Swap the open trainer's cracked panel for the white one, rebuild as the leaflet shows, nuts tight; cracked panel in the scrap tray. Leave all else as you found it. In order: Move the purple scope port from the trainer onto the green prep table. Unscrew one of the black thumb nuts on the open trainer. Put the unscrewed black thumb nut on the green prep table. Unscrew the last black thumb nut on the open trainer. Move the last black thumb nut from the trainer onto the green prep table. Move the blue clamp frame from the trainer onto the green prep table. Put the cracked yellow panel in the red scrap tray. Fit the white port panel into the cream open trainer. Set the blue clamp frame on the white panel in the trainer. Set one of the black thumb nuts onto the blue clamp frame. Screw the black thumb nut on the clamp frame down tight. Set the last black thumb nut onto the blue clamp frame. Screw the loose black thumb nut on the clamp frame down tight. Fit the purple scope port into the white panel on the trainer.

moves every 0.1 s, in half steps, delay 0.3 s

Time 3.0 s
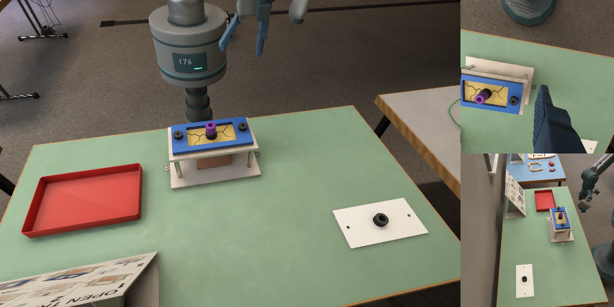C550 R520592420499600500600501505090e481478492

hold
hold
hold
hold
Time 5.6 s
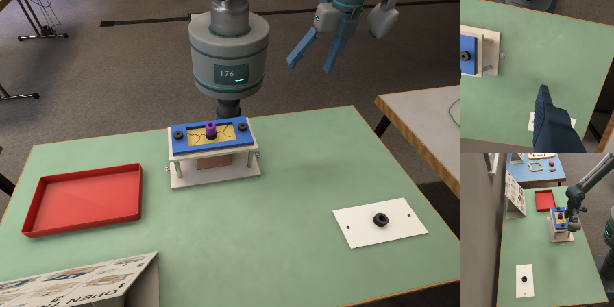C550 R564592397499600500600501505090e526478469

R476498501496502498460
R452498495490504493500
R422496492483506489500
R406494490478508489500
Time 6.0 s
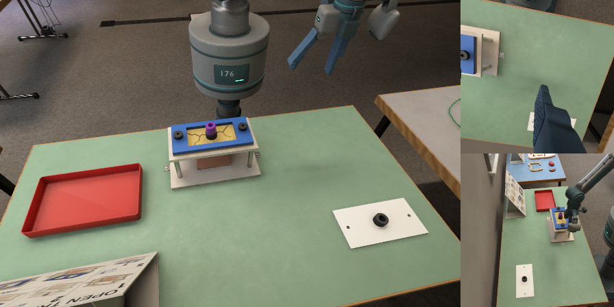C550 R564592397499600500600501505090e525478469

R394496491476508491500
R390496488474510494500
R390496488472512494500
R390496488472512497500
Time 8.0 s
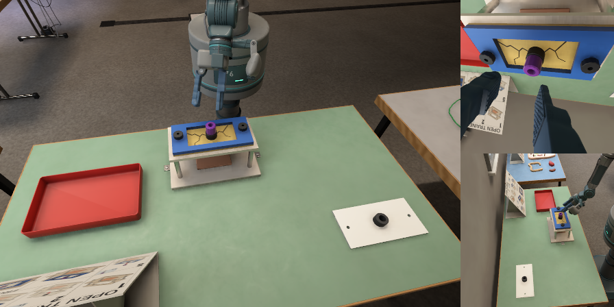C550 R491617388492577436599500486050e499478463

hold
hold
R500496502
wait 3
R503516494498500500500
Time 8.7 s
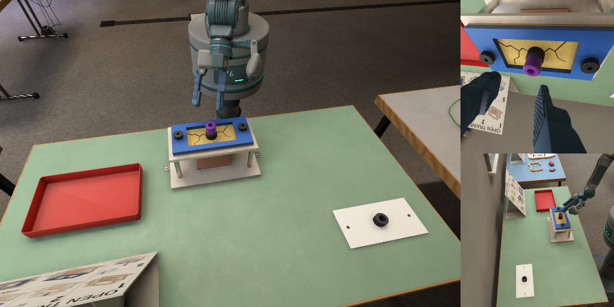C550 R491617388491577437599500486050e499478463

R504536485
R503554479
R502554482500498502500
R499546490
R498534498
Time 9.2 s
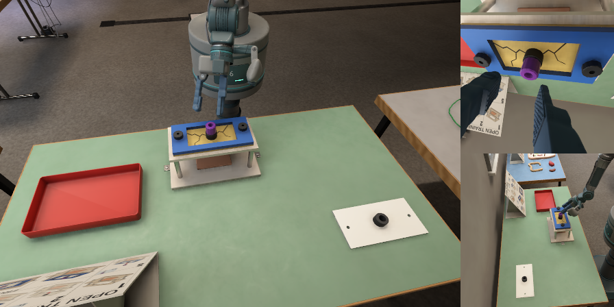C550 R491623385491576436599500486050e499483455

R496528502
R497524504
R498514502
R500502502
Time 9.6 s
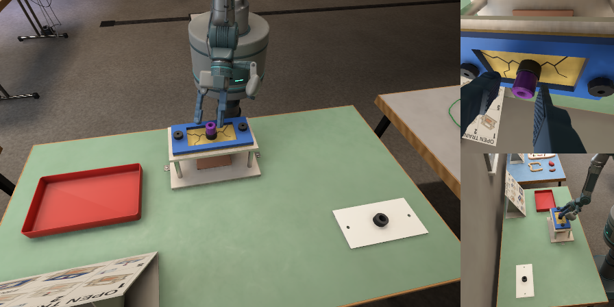C550 R491631384491576436599500487050e498489446

hold
hold
hold
R500498502500500500460
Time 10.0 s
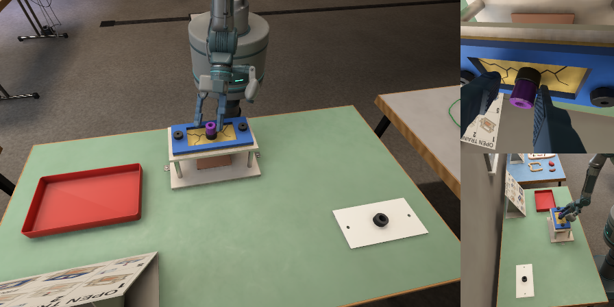C550 R491633384491576436599500487050e498491444

R500498502500500500460
R500498502500500500460
R500498502500500500460
R502498502500500500490
R502498502500500500490
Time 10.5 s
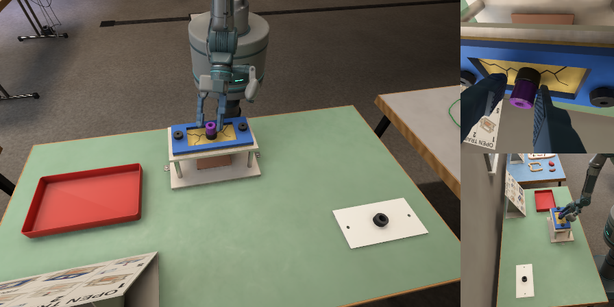C550 R491634384491576436599500487030e498491444

R502498502500500498490
hold
hold
hold
hold
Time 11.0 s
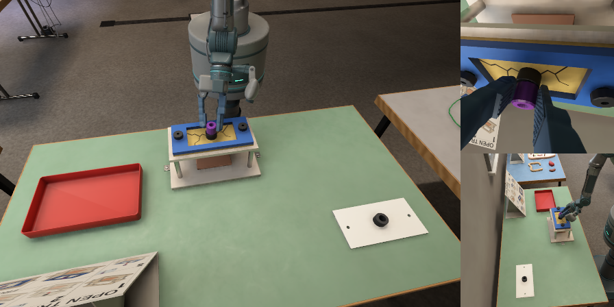C550 R491634384492577436599500487030e498491444

R502476502
R502452502
R502428504
R502422504
R502420502
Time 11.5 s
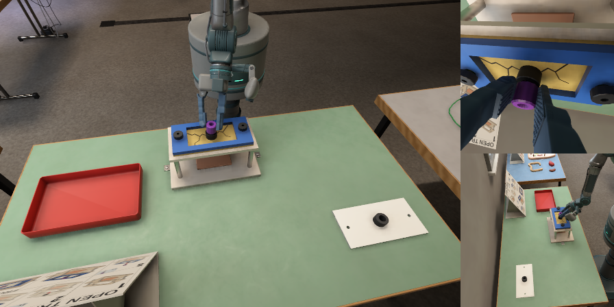C550 R491630384492577436599500487030e498487448

R502420502
R506420497498502498500
R513426490497506494500
R535450463495520477500
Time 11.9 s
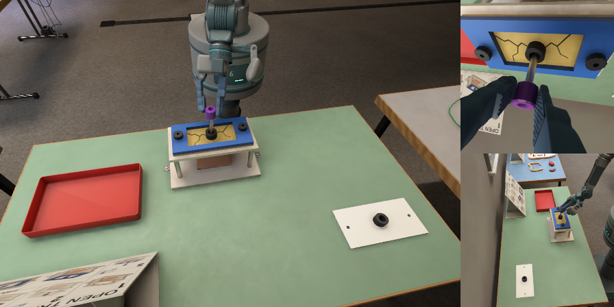C550 R491614384492577436599500487029e499477464

R560476435492536461500
R578494417491546449500
R584496415490548446500
R583494417489548443500
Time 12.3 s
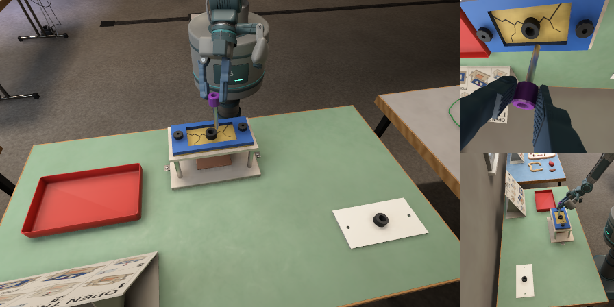C550 R497604377494576435595485474029e502475470

R582494418491548442500
R582494418491548441500
R581496417493548439500
R580504418494552438500
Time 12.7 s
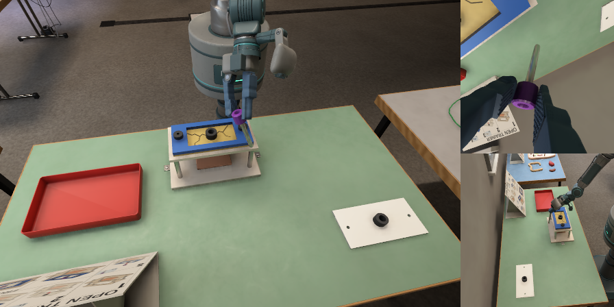C550 R513604360499573432569451446029e508480460

R578516417496554434500
R574534421496558432500
R567550428497560433500
R560568438498562436500
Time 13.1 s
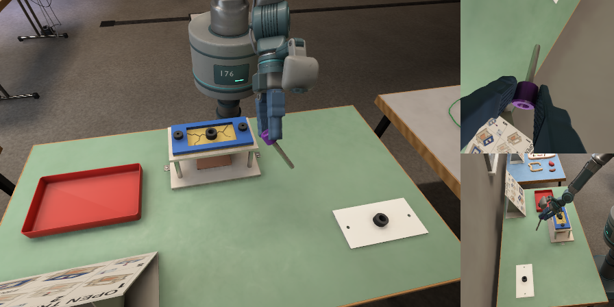C550 R529606343504570429520430432029e515487450

R552580446498562438500
R541592453497560442500
R535596459497558445500
R531600464497556445500
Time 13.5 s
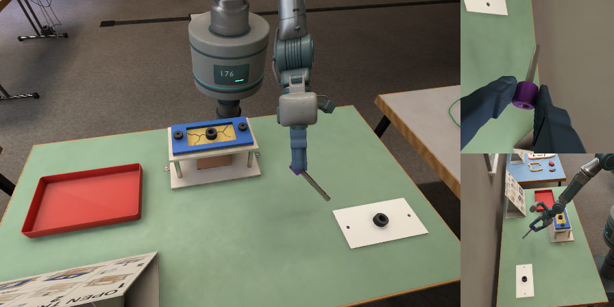C550 R542619329504568427459434437029e523501436

R531602465497556445500
R530602466496556444500
R530602465495556443500
R528598469494552444500
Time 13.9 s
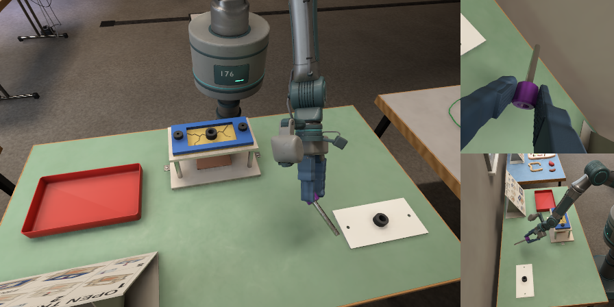C550 R549639321500566425417458463029e531520425

R523590471494544450500
R514570481495528467500
R505552492498514484500
R498538500
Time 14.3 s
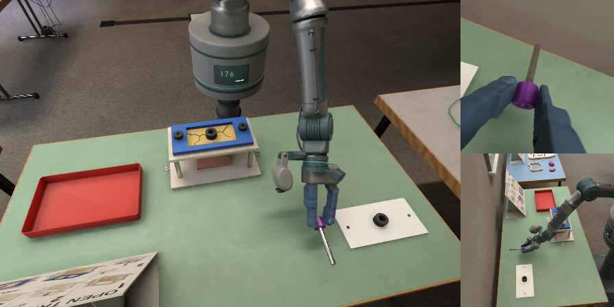C550 R556659314497565424400493498029e537541419

R496530502
R496518502
hold
hold
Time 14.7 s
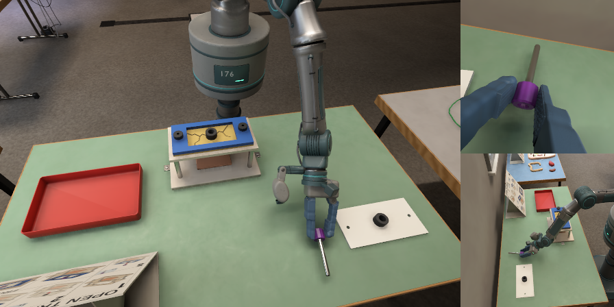C550 R557668313497564423400500504029e539550417

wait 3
R496496504
R494494504
hold
hold
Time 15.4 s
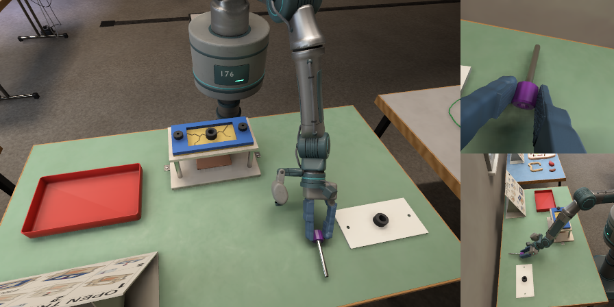C550 R556669313497564423400500504029e539551417

hold
R498498502500500500512
R498494502
R496476502
R492454504
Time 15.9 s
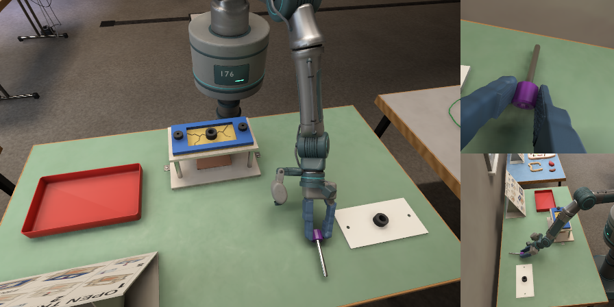C550 R556669313497564423400500504029e538551417

R486428512504496498500
R481414525510492496500
R475400535514488496500
R471398545518486494500
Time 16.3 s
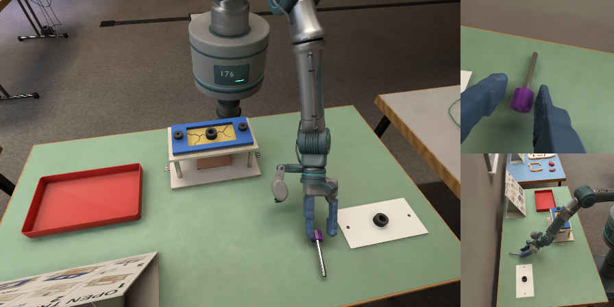C550 R555662314498565424400500503042e537543418

R466402554522486494500
R460408562524486494500
R453422573526484496500
R445436582528484499500
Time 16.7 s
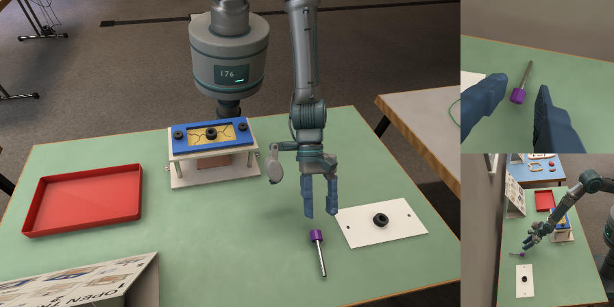C550 R550642322507573431400504495042e529521424

R441456593530486502500
R435472601532488503500
R428488605532490505500
R428496606531492508500
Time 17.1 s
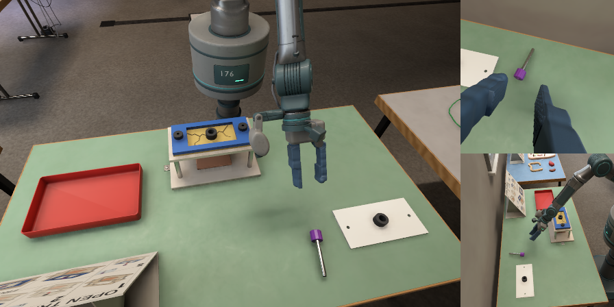C550 R541629336513583446401507485042e519503434

R430502605533492509500
R430502604533492509500
R429502603532494512500
R429502604534494513500
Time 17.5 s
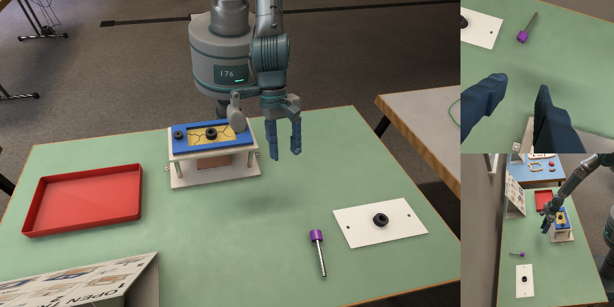C550 R528627357512593466402506481042e512494441

R432502600532494515500
R438502595530494513500
R450500574524496512500
R464498555520498509500
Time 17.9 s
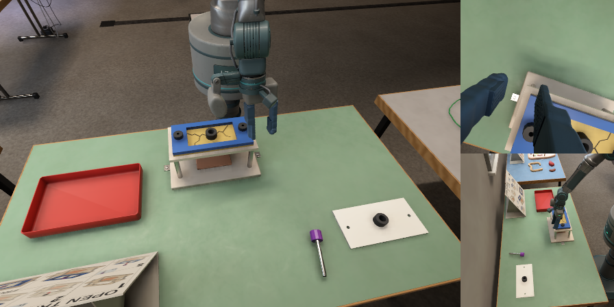C550 R514628377506599486403503477042e507489446

R482498530
hold
hold
R499498502
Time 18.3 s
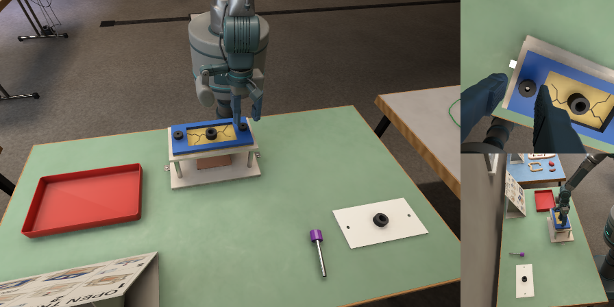C550 R507628388501600499403500475042e505488448

hold
hold
hold
R501498502
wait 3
R499512502500502500500
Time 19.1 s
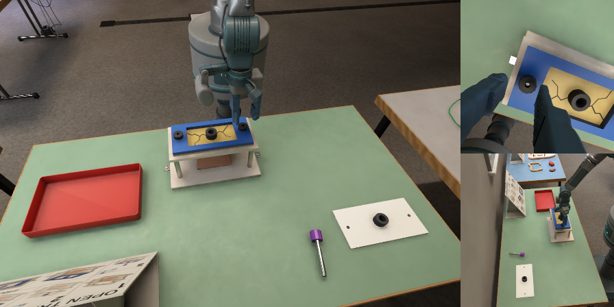C550 R507628388500600500403500475042e505488448

R498528501500506500500
R500534502
R501530502
R503524503
R503520503
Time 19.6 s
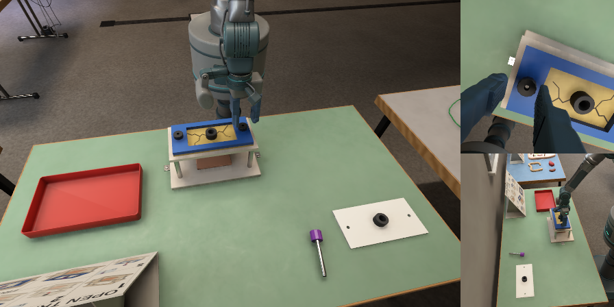C550 R506633388500600500402500478042e505490445

R501510502
hold
hold
hold
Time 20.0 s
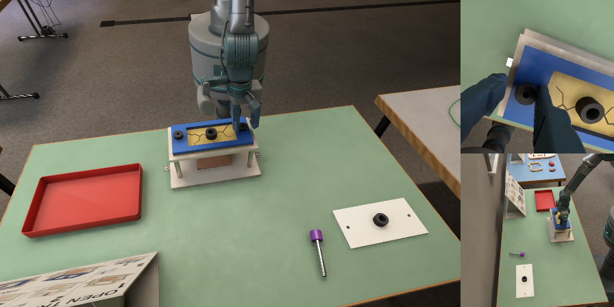C550 R507637388500600500402500478042e505493442

R502498500500492500460
R502498500500478500460
R505498495500442502460
R509498492499406502460
R511498489500384500500
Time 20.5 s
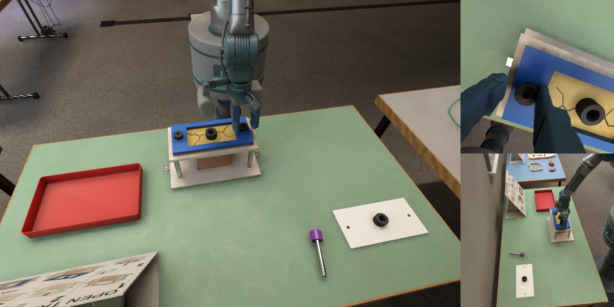C550 R507637388500600500404500472040e505493442

R514498490500378500500
R516498493500378500500
R517498497499378498500
R517498500499380498500
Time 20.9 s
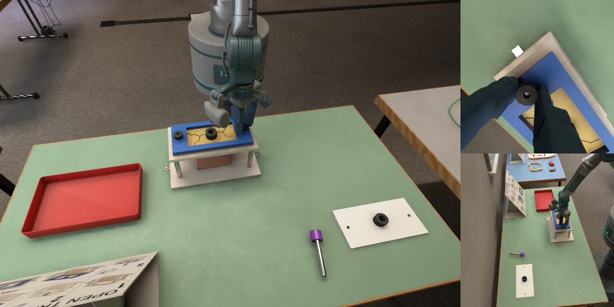C550 R508637386499600500446500416028e507494441

R517498504500380500500
R518498507500380500500
R516498511500380500500
R513498514500380500500
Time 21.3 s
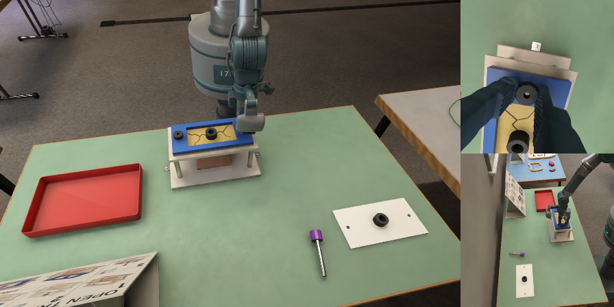C550 R511637386499600500527500404028e508494441

R512498517500380500500
R508498519500380500500
R505498520501380502500
R501498520502380501500
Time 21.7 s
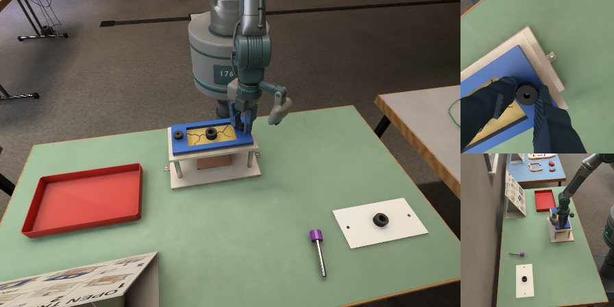C550 R513637387500600499589500455028e509493442

R497498520502380502500
R493498519502380502500
R491498518501380503500
R487498516501380503500
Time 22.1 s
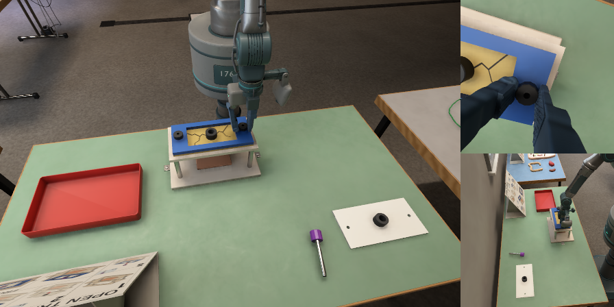C550 R514637390501600499593500536028e509492443

R486498511500380503500
R484498508498380504500
R482498504498380505500
R482498501499380504500
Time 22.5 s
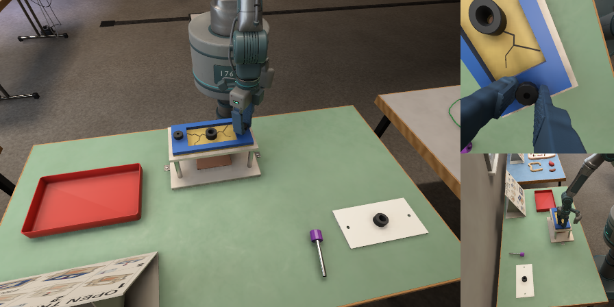C550 R512637392501600500536499593028e508491444

R484498497498380504500
R485498494498380501500
R487498491497380501500
R490498490496380502500
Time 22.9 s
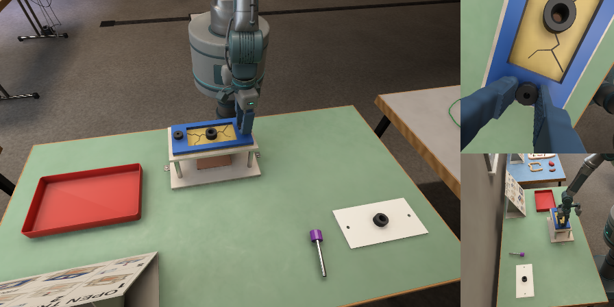C550 R509637393500600501455500589028e506491443

R493498488497388502500
R496498491498426501500
R499498496498470501500
hold
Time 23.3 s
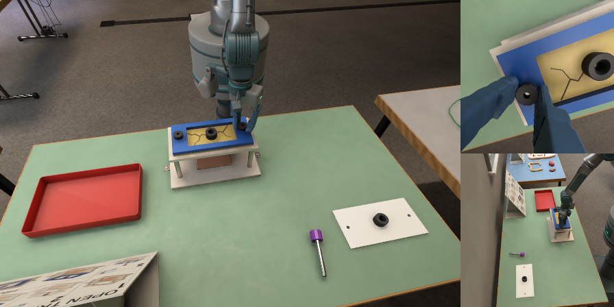C550 R507637391500600501404500527028e506492443

hold
R498498502498508500510
R497498504498522500500
R497498509498560500500
R499498515500596500500
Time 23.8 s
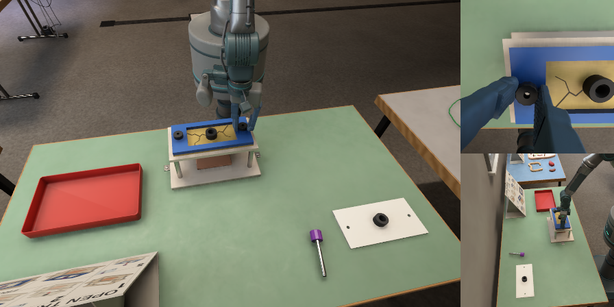C550 R507637390500600501401500514028e506492442

R506498519499616498500
R511498517499620498500
R516498513500620500500
R518498509501620498500
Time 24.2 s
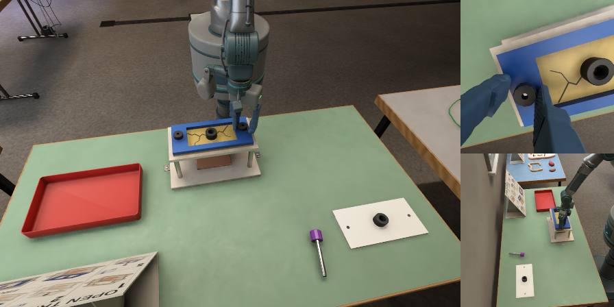C550 R507637392500600500418500557038e506491443

R517498506501620498500
R516498502500620498500
R518498498500620498500
R517498495500620498500
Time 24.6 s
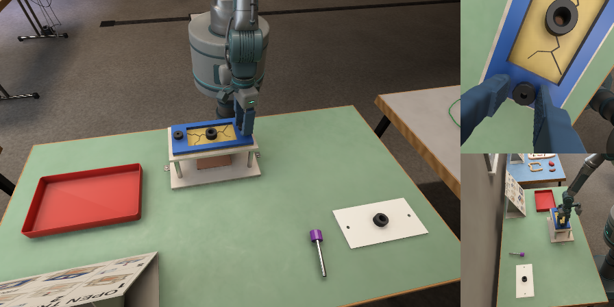C550 R510637394500600500488500599038e507491444

R514498492502620499500
R511498488502620499500
R509498484499620499500
R505496484498620499500
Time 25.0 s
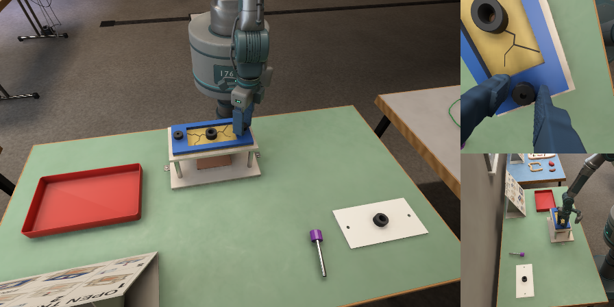C550 R514637393500600500566501575038e509491444

R501496485499618497500
R496496483500618498500
R493498485500620498500
R492498486500620500500
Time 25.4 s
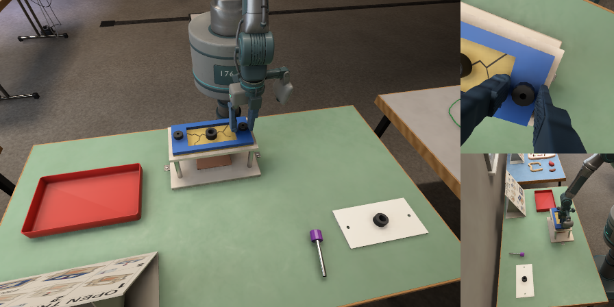C550 R515637389499600500600501502038e510493442

R488498491500620500500
R485498492500620500500
R482498494498620499500
R481498498498618499500
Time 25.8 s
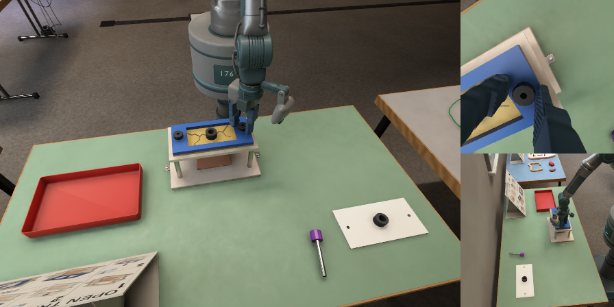C550 R514637386500600500569500427038e509494441

R481496504500618500500
R482496505500620500500
R483498509500620500500
R487498512500620500500
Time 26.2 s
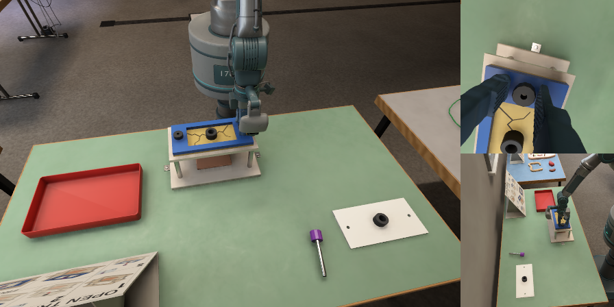C550 R510637385500600500492500400038e507494440

R492498517500620500500
R496498518500612500500
R499498513500572500500
R500498506500530500500
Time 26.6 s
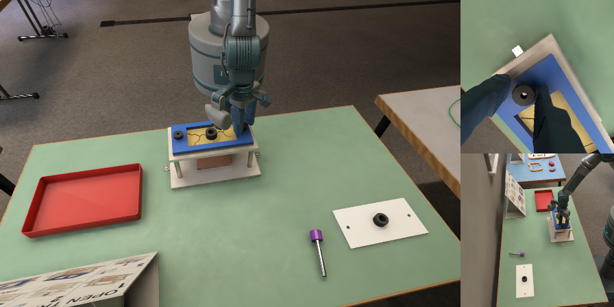C550 R507637386500600500421500439038e505493441

hold
hold
R502498502500490500462
R502498500500476500500
